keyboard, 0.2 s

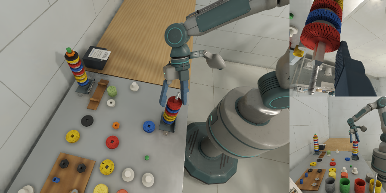R 170 517 325, 18 82 -55, 98 -9 19, 72. Camera 714, 3 83 55, 100 -4 0

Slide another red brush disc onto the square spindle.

> d1 r2 w3
